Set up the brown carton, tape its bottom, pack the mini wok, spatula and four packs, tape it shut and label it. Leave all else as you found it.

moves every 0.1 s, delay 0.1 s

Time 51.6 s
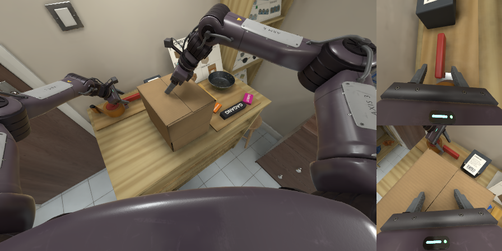C556 R476593362444582511520500598075e576539309 L399642393525581553550536421061e395556285 E494556

L502520509
L502512504
L502504500501499500500
L501504500501499500460
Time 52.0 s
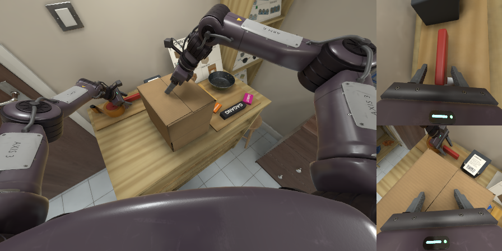C556 R476593362444582512520499598075e575539310 L399649397526581552550535421061e404564291 E494556

L501504500501500501460
L501504500501500501460
hold
L501502501501499501460
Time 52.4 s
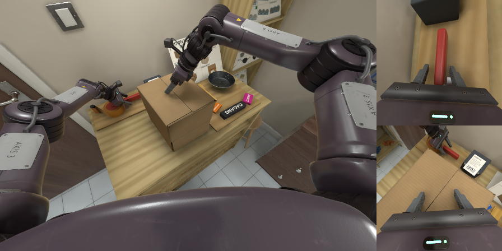C556 R476593362444582512520499598075e575539310 L399650397526581552550535421047e404564291 E494556

L501501500501500501468
L501501499
hold
L501495499
